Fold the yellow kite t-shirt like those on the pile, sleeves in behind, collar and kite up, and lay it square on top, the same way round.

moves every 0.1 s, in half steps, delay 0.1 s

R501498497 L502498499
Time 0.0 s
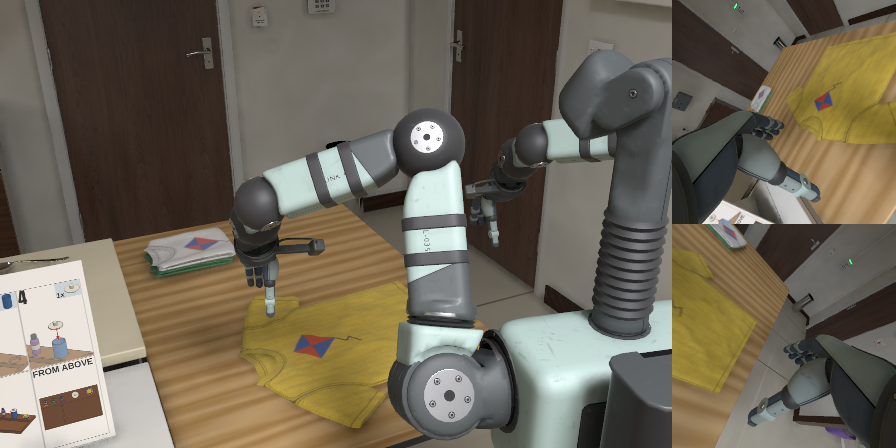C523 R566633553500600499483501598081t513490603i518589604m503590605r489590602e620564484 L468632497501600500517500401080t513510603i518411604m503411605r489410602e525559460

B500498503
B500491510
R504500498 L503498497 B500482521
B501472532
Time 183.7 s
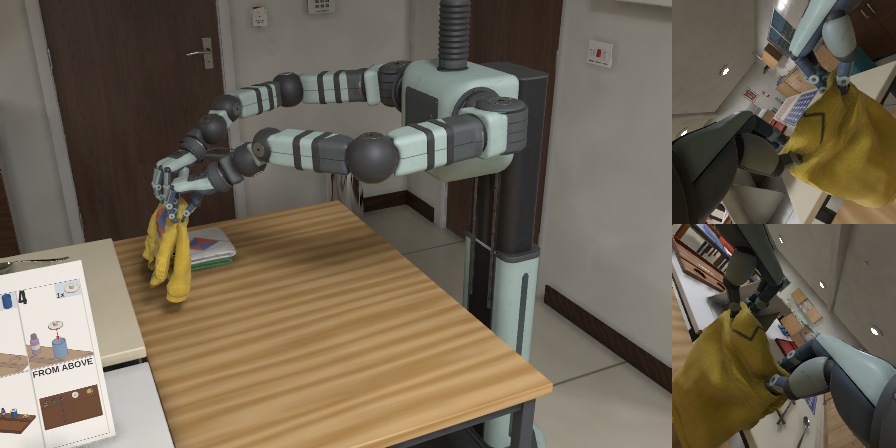C523 R402635613474591467444458429004t515528605i518545606m503542605r490538602e467596705 L412634591458591499591542502003t514473605i518457606m504457607r490461602e513592549

hold
L505498496
hold
hold
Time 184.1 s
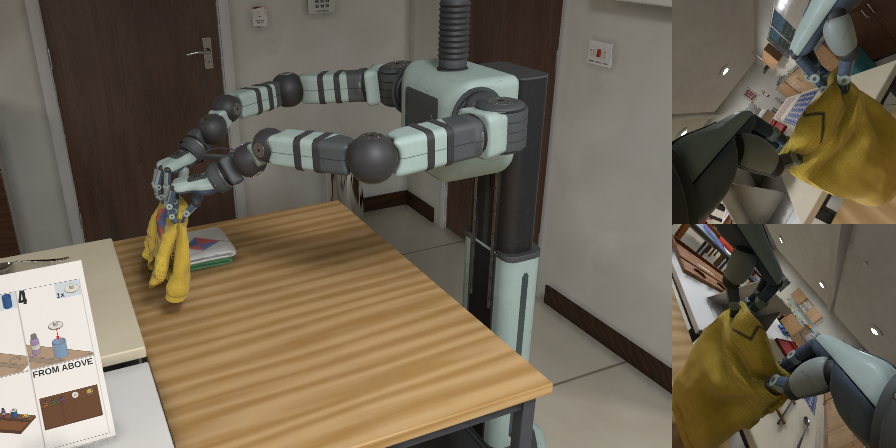C523 R402635613474591467444458429004t515528605i518545606m503542605r490538602e467596705 L413634591458591499591542503003t514473605i518457606m504457607r490461602e514592549

hold
Li497525487
R504496498 B500497500
B502488500
B504476500
B506464501
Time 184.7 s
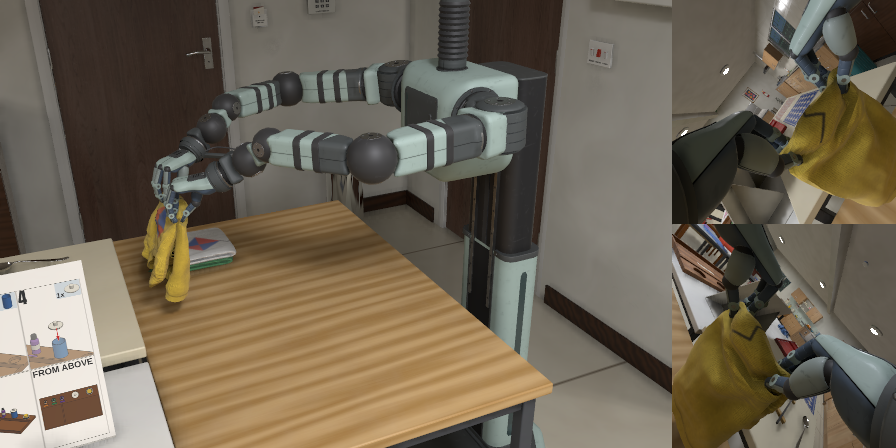C523 R402635614474591467444458429004t515528605i518545606m503542605r490538602e466596707 L412634591458591499591542503003t514473605i518457606m504457607r490461602e513592550

R495502513498500501500 B507454501
B508447501
B508442500
B509440501
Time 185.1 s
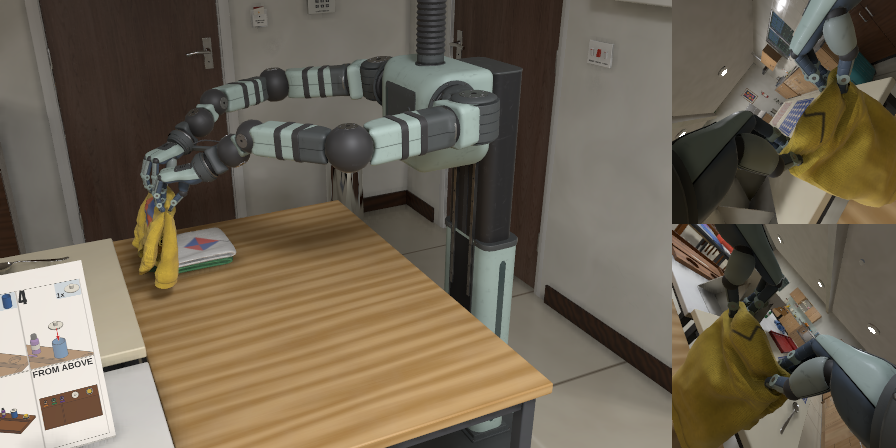C523 R390635632474591467444458429004t515528605i518545606m503542605r490538602e457596722 L401634610458591499591542503003t514473605i518457606m504457607r490461602e503592566

B509442501
B509445501
B508451500
B506459501
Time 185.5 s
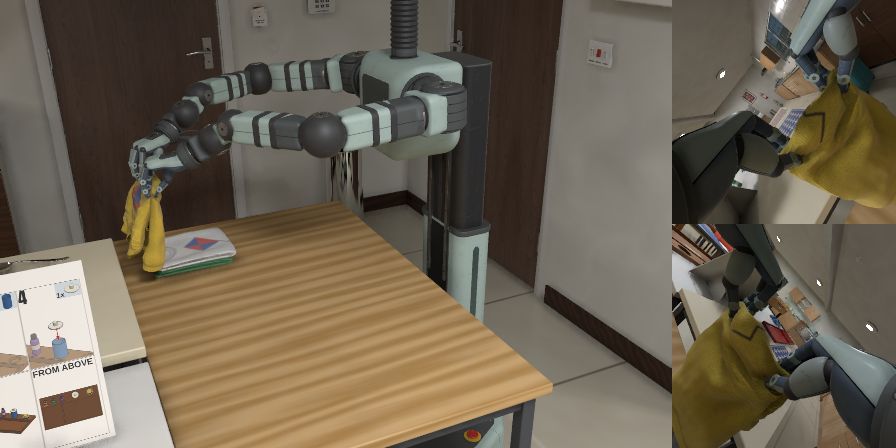C523 R378635653474591466444458429004t515528605i518545606m503542605r490538602e444596743 L388634630458591499591542503003t514473605i518457606m504457607r490461602e491592586

B504470500
R508496494 B503482500
hold
hold
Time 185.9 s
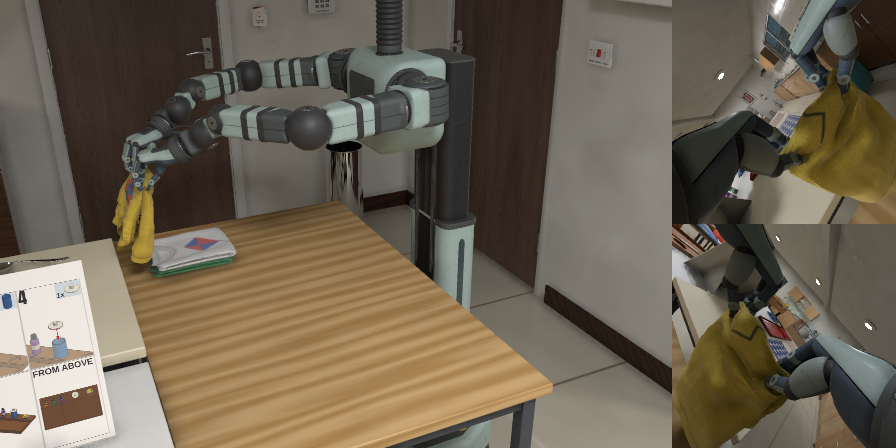C523 R372635663474590466444457429004t515528605i518545606m503542605r490538602e437596754 L383634640458591499591542503003t514473605i518457606m504457607r490461602e484592597

hold
hold
hold
hold
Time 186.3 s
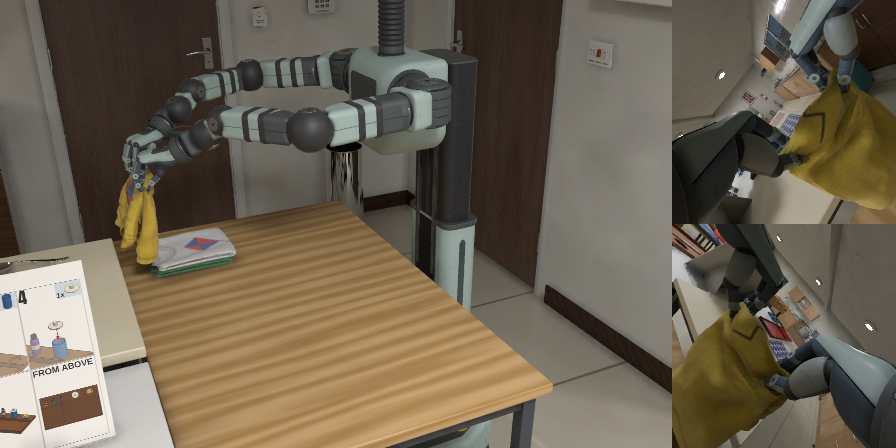C523 R373635661474591467444458428004t515528605i518545606m503542605r490538602e437596754 L383634638458591499591542503003t514473605i518457606m504457607r490461602e484592597

hold
hold
hold
hold
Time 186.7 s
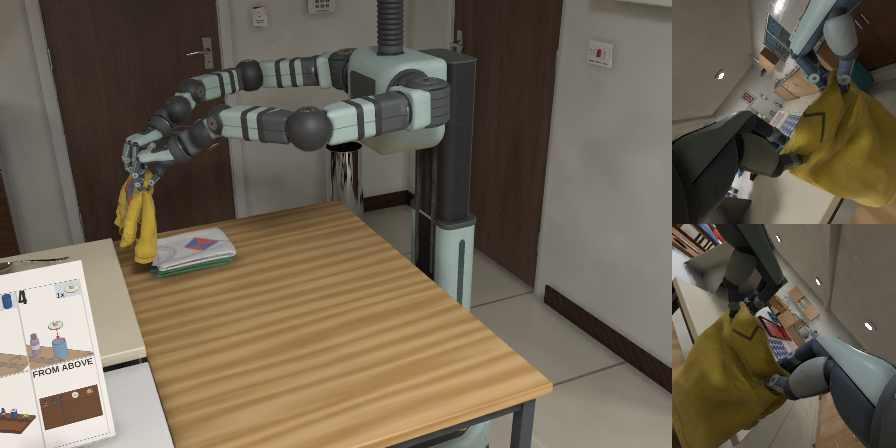C523 R372635662474591466444458429004t515528605i518545606m503542605r490538602e437596754 L383634639458591499591542503003t514473605i518457606m504457607r490461602e484592598

hold
L503498501
hold
hold
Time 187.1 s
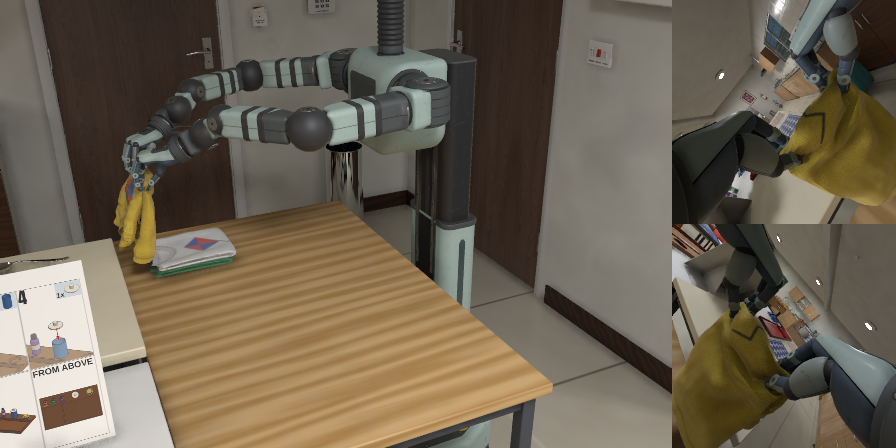C523 R372635662474591466444458429004t515528605i518545606m503542605r490538602e437596754 L383634639458591499591542503003t514473605i518457606m504457607r490461602e484592598

hold
hold
hold
R497498499 L497498499
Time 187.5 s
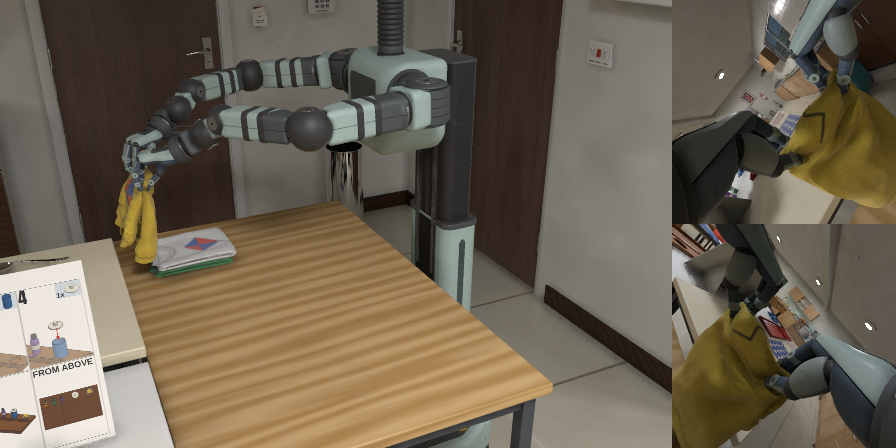C523 R372635662474591466444458429004t515528605i518545606m503542605r490538602e437596754 L383634639458591499591542503003t514473605i518457606m504457607r490461602e484592598

R489498500 L491498500
R481498502 L481498502
R475500502 L475500502501500502500
R473502503500502500500 L474502505
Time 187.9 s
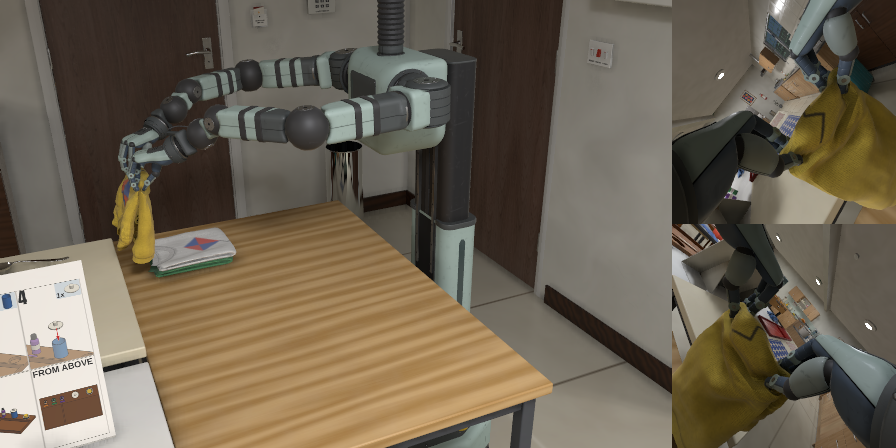C523 R369635662474591466444458429004t515528605i518545606m503542605r490538602e436596753 L379634639458591499591542503003t514473605i518457606m504457607r490461602e483592600

R473502503 L474504505
R474502505 L475504507
R475504507499500503500 L477504508
R477508508 L479510507
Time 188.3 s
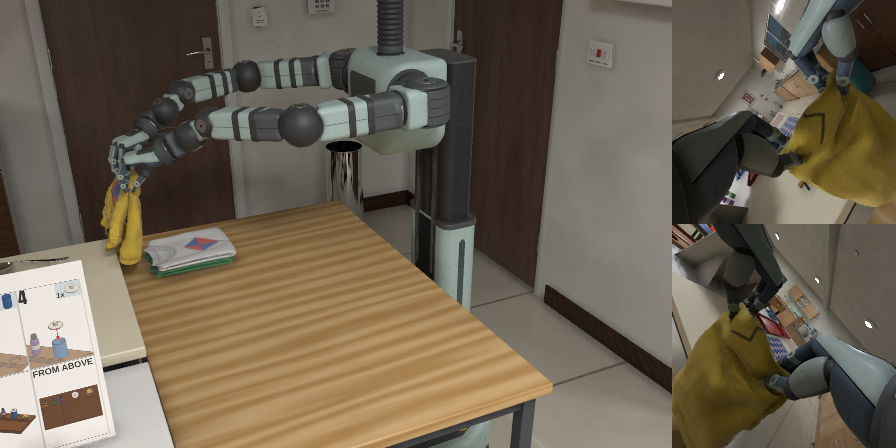C523 R362637663474591466444458429004t515528605i518545606m503542605r490538602e435596749 L373636641457590499590543503003t514473605i518457606m504457607r490461602e480593607

R480514509 L481514506
R488518507 L488518507
R498522510 L500520509
R513518510 L513520510
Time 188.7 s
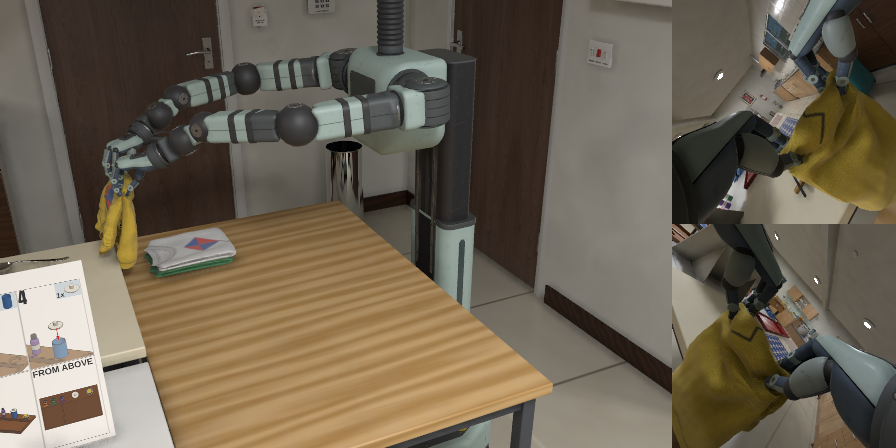C523 R358640665474590466444457429004t515528605i518545606m503542605r490538602e435597747 L369639643457590499590543503003t514473605i518457606m504457607r490461602e477594614

R523516512 L524516511
R529512511 L529512511
R529514511 L531512511
R531514511 L528514510
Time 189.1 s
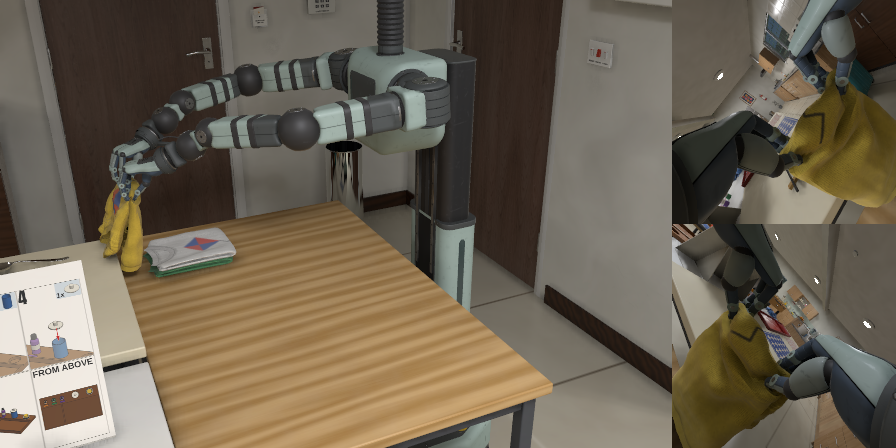C523 R362644667473590466444457429004t515528605i518545606m503542605r490538602e436599751 L373643645457590499590543503003t514473605i518457606m504457607r490461602e478596612

R529514511e508516518 L528514510e506518484
R529512511 L529514511
R529512511 L531514511
R528510510 L528510510
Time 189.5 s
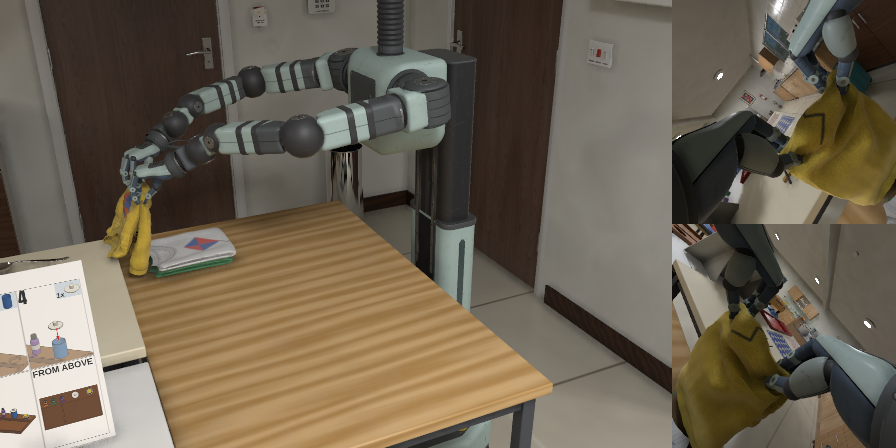C523 R368647670473590466444457429004t515528605i518545606m503542605r490538602e438601756 L378646648457590499590543503003t514473605i518457606m504457607r490461602e480599608

R529514511 L530512509
R529512511 L529512511
R528512510 L529514511
R528516510 L528514510
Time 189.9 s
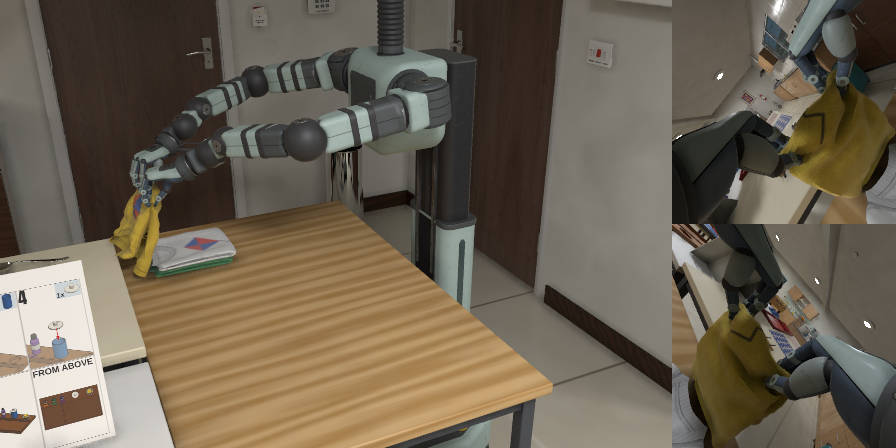C523 R372649672473590466444457429004t515528605i518545606m503542605r490538602e440602761 L383649650457590499590543503003t514473605i518457606m504457607r490461602e481600605

R528516510 L526514510
R527514512 L526516510
R526514510 L526516510
R526516510 L528516510
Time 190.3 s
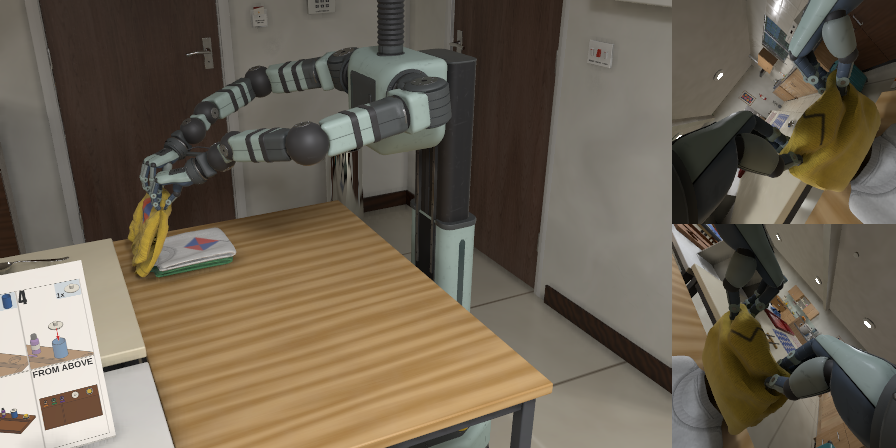C523 R378653674473590466444457429004t515528605i518545606m503542605r490538602e442604765 L389652652457590499590543503003t514473605i518457606m504457607r490461602e482602603

R526516510 L526516510
R526516510 L526518510
R526518510 L526518510498502501500e506518498
R526518510e509514511 L526518509e506516498
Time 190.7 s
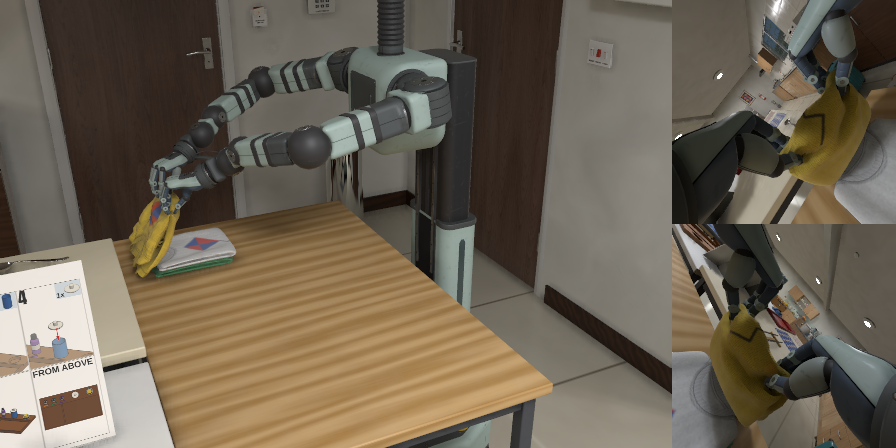C523 R382656676473590466444457429004t515528605i518545606m503542605r490538602e444605769 L393656654457590500590543503003t514473605i518457606m504457607r490461602e483603602

R526518509e511518510 L524518509
R524520509e508512509 L524518509
R524518509e508508508 L524518511
R524520509 L526520509
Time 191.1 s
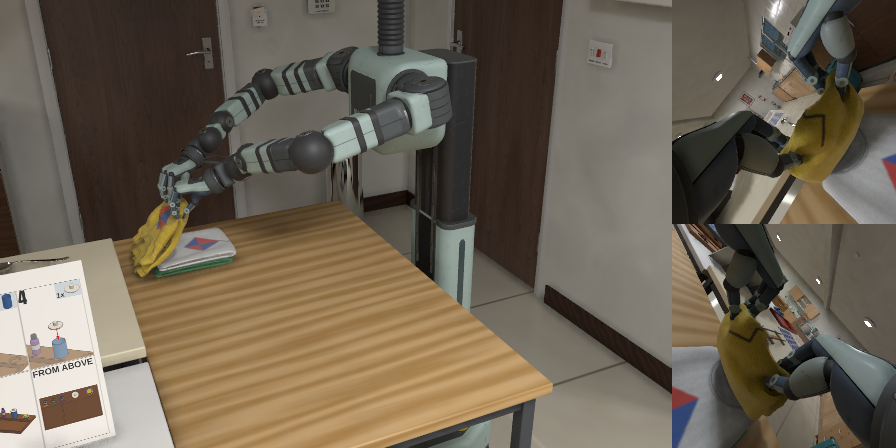C523 R387661678473590466444457429004t515528605i518545606m503542605r490538602e446607772 L398660656457590499590543502003t514473605i518457606m504457607r490461602e484606601

R526520509 L526520509
R524520509 L523522507
R523520507 L521520508
R520518506 L521518508
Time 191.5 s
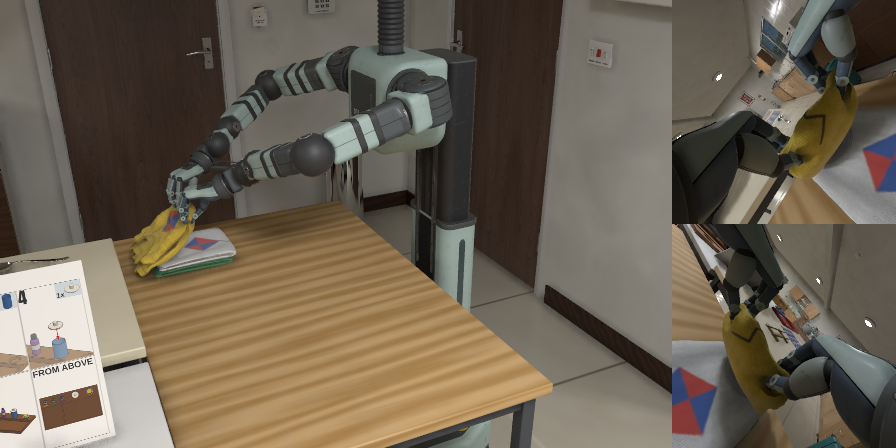C523 R392666681473590466444457429004t515528605i518545606m503542605r490538602e448608774 L403665659457590499590543502003t514473605i518457606m504457607r490461602e485607601

R518516505 L518514507
R513512505 L514512503
R510508502 L510506502
hold
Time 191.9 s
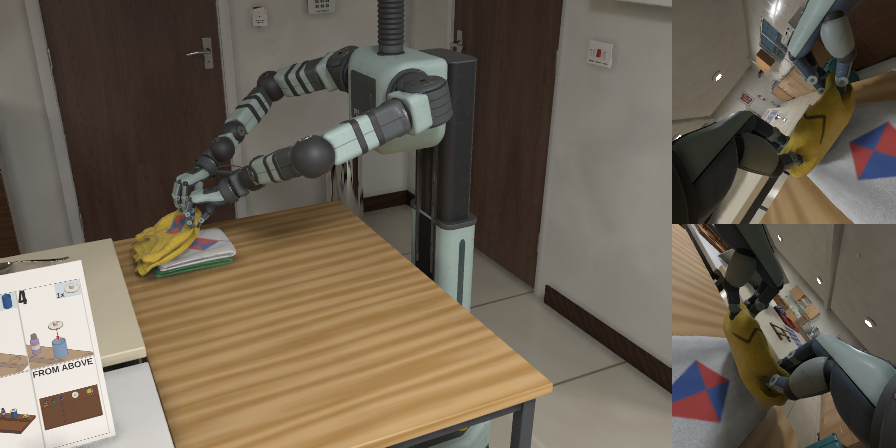C523 R395669682473590466444457429004t515528605i518545606m503542605r490538602e450610775 L406668660457590499590543503003t514473605i518457606m504457607r490461602e485608601

L504500500
Ri497474487
hold
hold
hold
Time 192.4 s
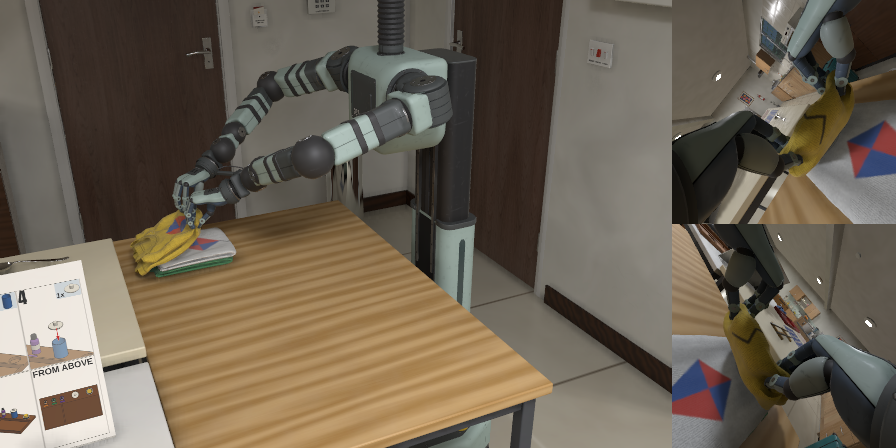C523 R395669682473590466444457429004t515527605i518545606m503542605r490538602e450610775 L406668660457590499590543502003t514473605i518457606m504457607r490461602e485609601

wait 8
R508498503 L507500501
R513500505 L511500504
R518504507 L516502506501500502500
R521506508499502498500 L519504509
R522508510 L522506510
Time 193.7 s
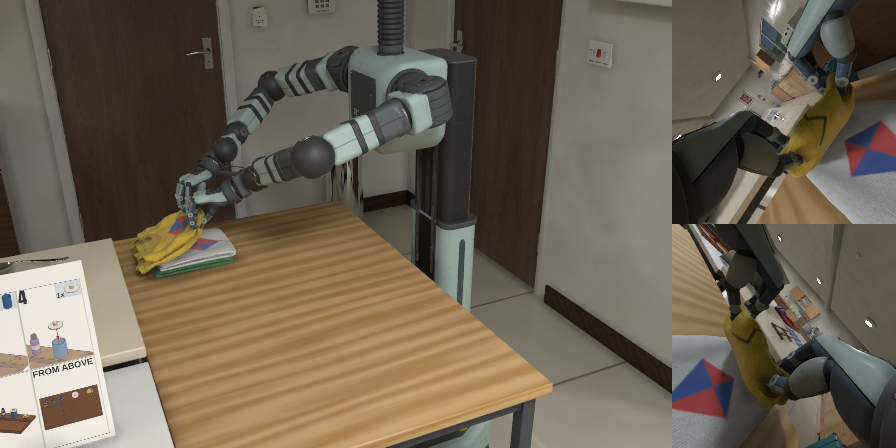C523 R396670683473590466444457429004t515527605i518545606m503542605r490538602e451610776 L407669661457590499590543502003t514473605i518457606m504457607r490461602e485609601

R522508510 L522510510
R522510510 L521510508
R521510508 L522510510
R521512508 L521512508
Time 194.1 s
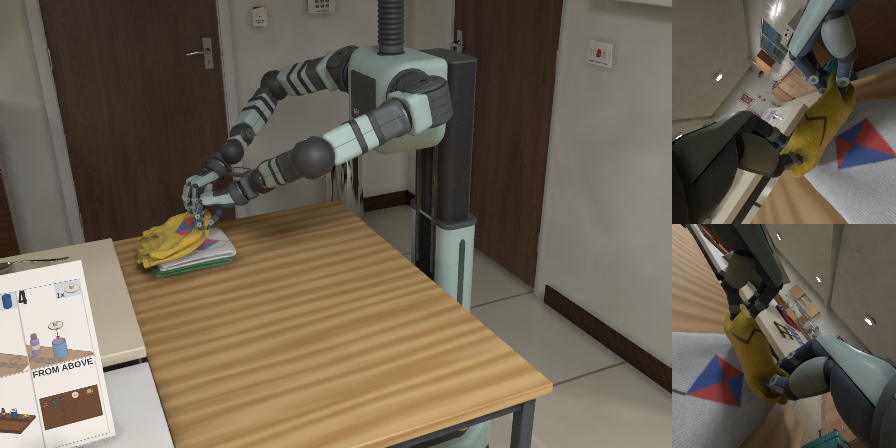C523 R401672685474590466443457430004t515527605i518544606m503542605r490538602e453610779 L411671663457590500590543503003t514473605i518457606m504457607r490461602e485609602

R521512508 L521512508e501514506
R521514508 L519514509
R518514507 L518514507
R516516506 L516516506
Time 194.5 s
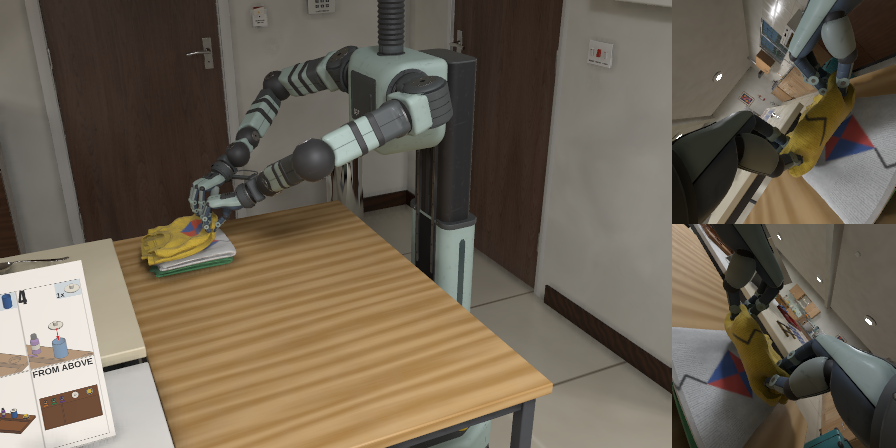C523 R404674687474590466443457430004t515527605i518545606m503542605r490538602e454611780 L415673665457590500590543503003t514473605i518457606m504457607r490461602e485611602

R516518506 L516518506
R515520504 L515520504
R512520503 L514520503
R512520503 L511520504
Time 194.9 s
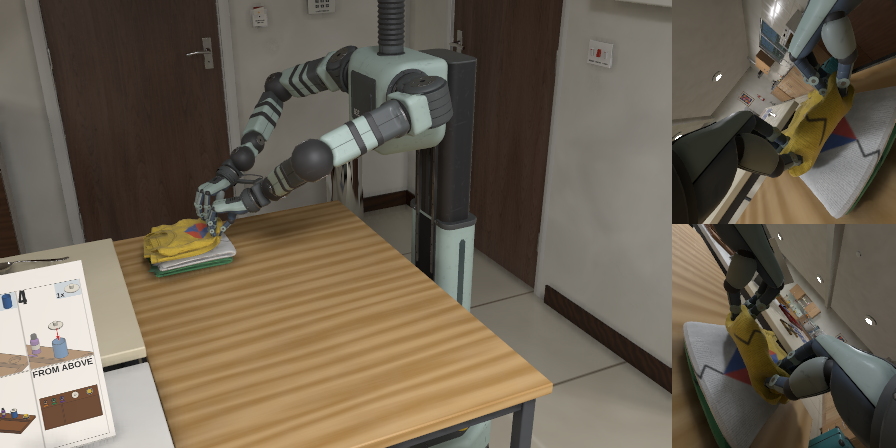C523 R407678688474590466443457430004t515527605i518545606m503542605r490538602e455612781 L418677666457590500590543503003t514473605i518457606m504457607r490461602e484611604

R511520504 L511520504
R510518502 L510520502
R506516499 L506516499
R506512499 L504512500
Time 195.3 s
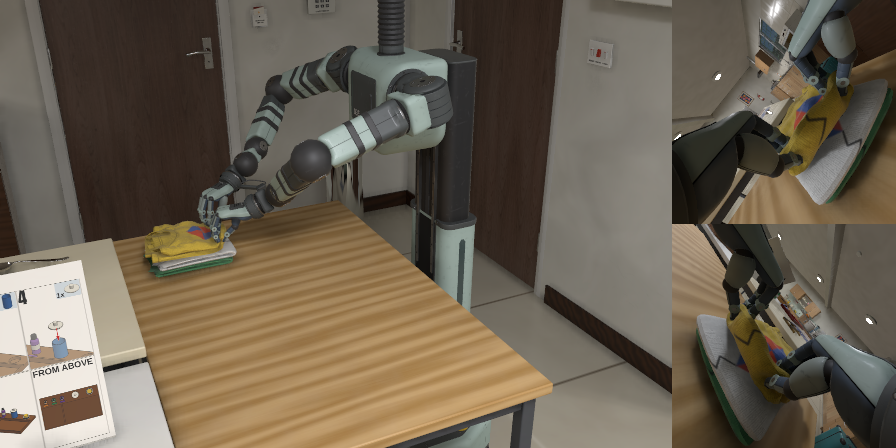C523 R409683689474590466443457430004t515527605i518545606m503542605r490538602e455614780 L420682667457590500590543503003t514473605i518457606m504457607r490461602e484612606

R504508500 L503506501
L502502499
hold
hold
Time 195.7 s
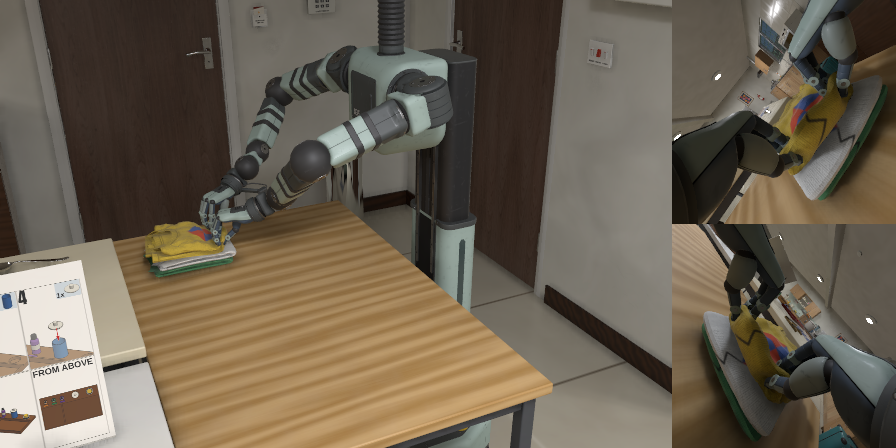C523 R410685689474590466443457430004t515527605i518545606m503542605r490538602e455615779 L420684667457590500590543503003t514473605i518457606m504457607r490461602e483613607

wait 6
Rt503539480i497475487r500497498 Lt504462481i497524487
Rt501527488i498486494m500498497r499505500 Lt502473488i498513493m500505495r499493501
Rt498503498i500506499m500514500r499516501 Lt500497498i500492500m499486500r499483501
Rt497484500i501521500m500524501r499528501 Lt499516500i499478500m500478499r499472500
Rt499479500i503521499m501521500 Lt498520500i496474500m501476499
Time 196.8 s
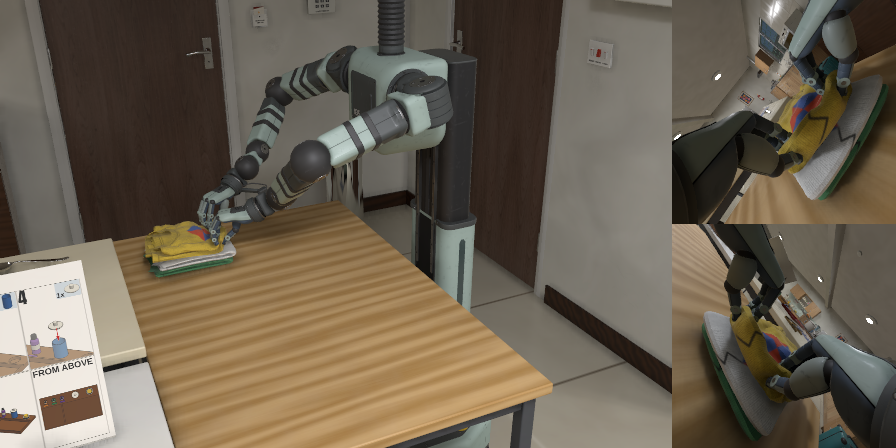C523 R410685689474590466443457430008t514528604i515549606m503549605r489547603e455615779 L420684667457590500590543503008t514472604i522453606m503450607r489451603e483613607

Rt499478499i503522497m500515499r501514499 Lt498521500i497478498m501484498r501486499
Rt500490499i501510498m500507499r501508499 Lt499509500i498491499r501493499
Rt500498500i500503500 Lt500502499m500499499
Rt500502500i500498501 Lt500498500i500502500
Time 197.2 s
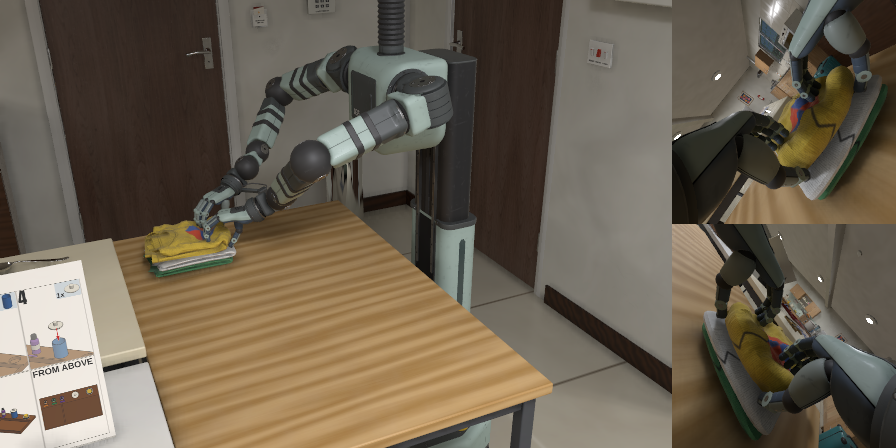C523 R410685689474590466443457430049t513508604i518571604m503568605r490567602e455615780 L420684667457590500590543503049t512492605i517430605m504431605r490432602e483613607

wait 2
R504498500 L504498500
R505498502 L506498499
R506498504 L508496499
R507496506 L510496498
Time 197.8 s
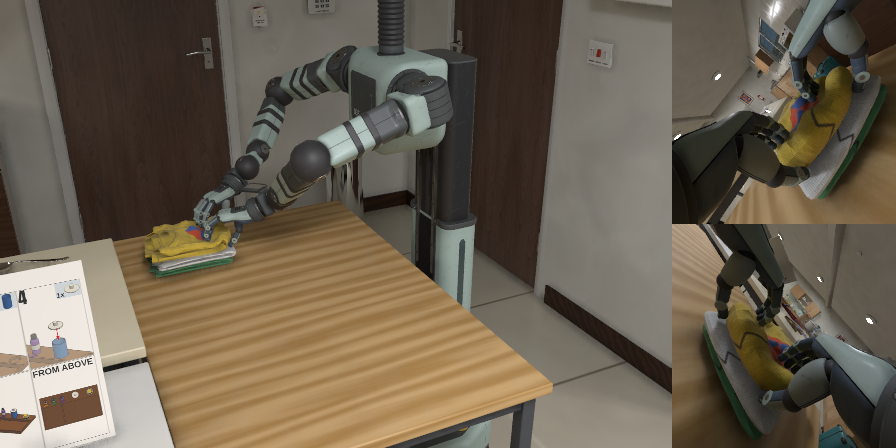C523 R410685690474590466443457430046t513510604i518569605m503569605r490569602e456615780 L420684667457590500590543503046t513490605i518431605m504431605r490431602e483613607

R507496506 L511496500
R506496504 L509498500
R506496504 L509498500
R506496504 L509496500
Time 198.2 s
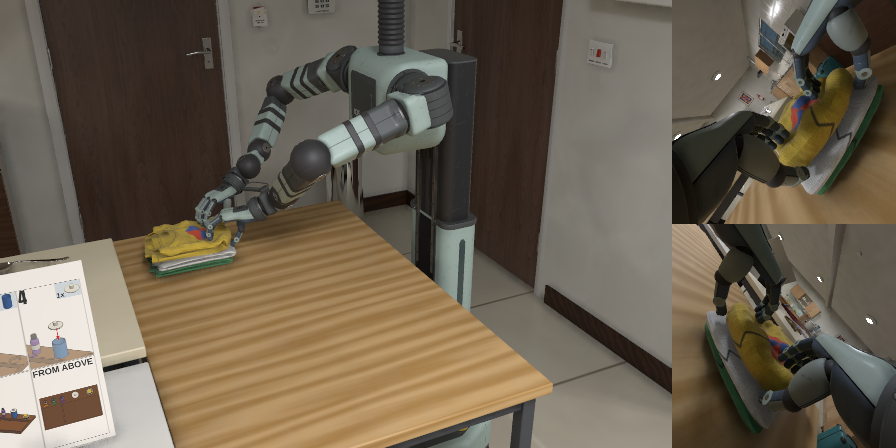C523 R411685691474590466443457430046t513510604i518569605m503569605r490569602e456614781 L422684667457590500590543503046t513490605i518431605m504431605r490431602e483612607

R507496506 L508496499
R507498506 L508496499
R506498504 L511498500
R508496503 L511498500
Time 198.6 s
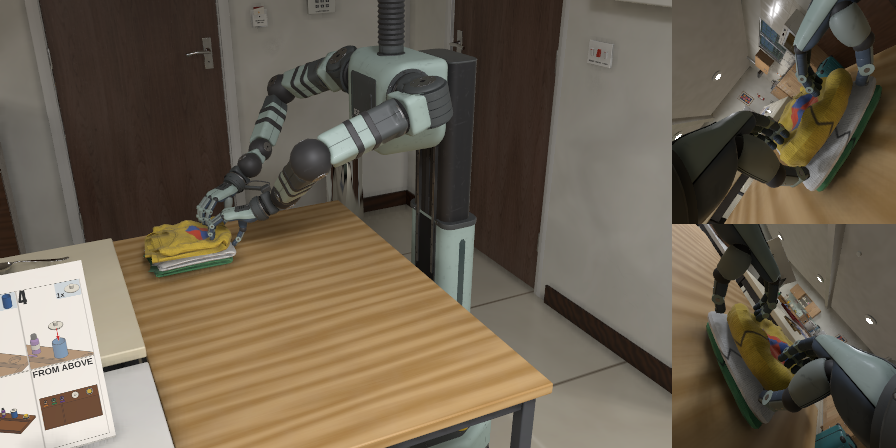C523 R412684692474590466443457430046t513510604i518569605m503569605r490569602e457614782 L423683667457590500590543503046t513490605i518431605m504431605r490431602e483612606

R508496503 L511498500
R507496506 L508496499
Re507502506 L508496499
R506498504 L508496499
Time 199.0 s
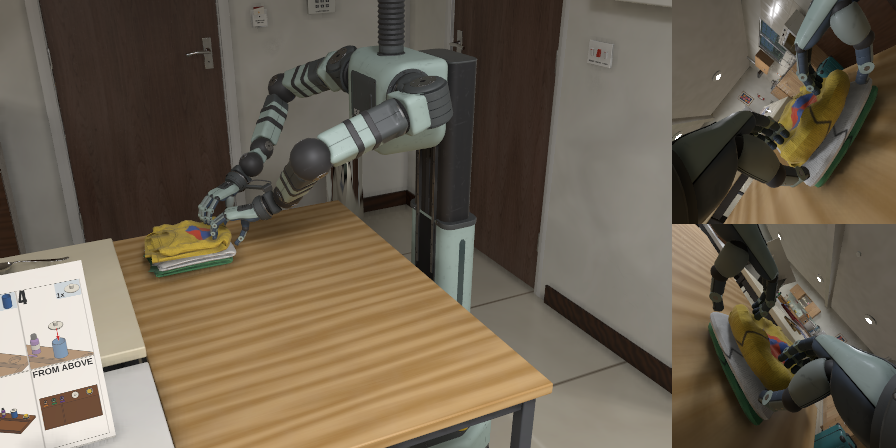C523 R413684693474590466443457430046t513510604i518569605m503569605r490569602e458613783 L425683667457590500590543503046t513490605i518431605m504431605r490431602e483612606

R505498502 L506498499
hold
hold
hold
R502488499t500497500i500503500m500503500r500504500 L503488501t500504500i500496500m500496500r500497500
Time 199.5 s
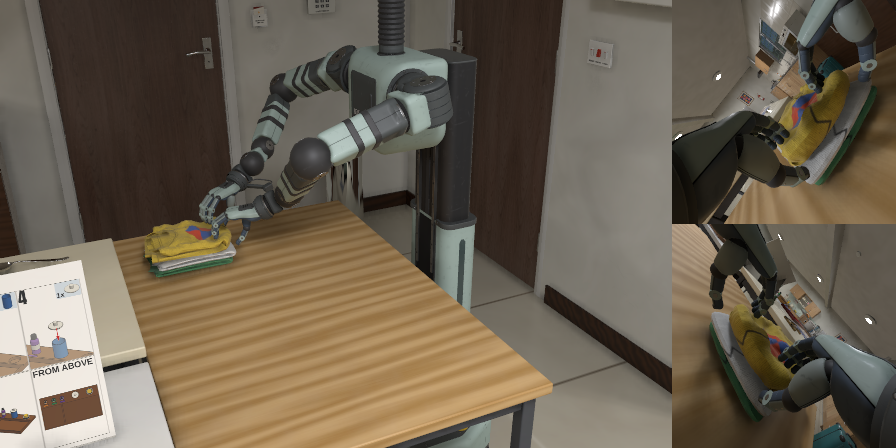C523 R413684694474590466443457430046t513510604i518569605m503569605r490569602e459613784 L425683667457590500590543503046t513490605i518431605m504431605r490431602e483611606

R504476500503500501500t500493500i500507500m500507500r500507500 L504476500t500507500i500493500m500493500r500493500
R507462501t500490500i500510500m500510500r500510500 L506464499499500498500t500510500i500490500m500490500r500490500
R510454502504502498500t500488500i499511500m500511500r500511500 L511456500498500496500t500511500i500489500m500489500r500489500
R511450506506502498500t500489500i499510500m500511500r500510500 L515454500499500494500t500511500i500489500m500489500r500489500
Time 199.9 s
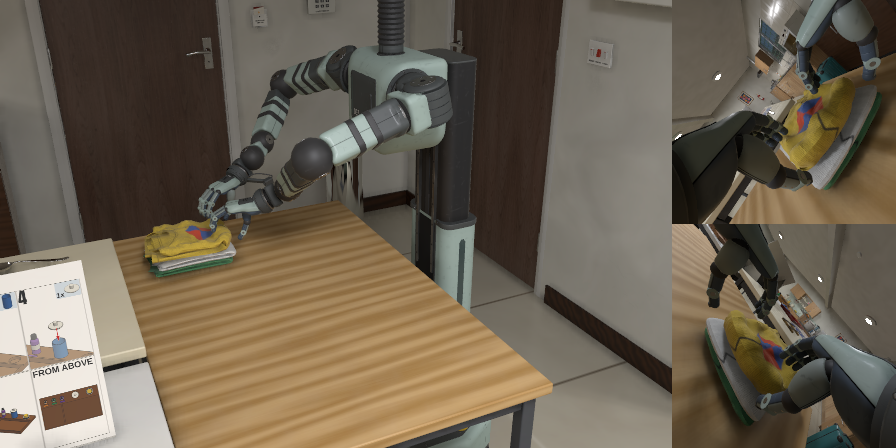C523 R413680694474591467443458429058t513504604i518575605m503575605r490575602e459611785 L426679668458591499590542503058t512496605i518425605m504425605r490424602e484611604

R514450507507500495500t500492500i500507500r500507500 L519454503500500491500i500493500r500493500e535546470
R520454511509500492500r500504500 L525458502499500487500
R525456513513500490500i500501500 L531460502500500485500
R527458517515500489500 L536462502501500482500
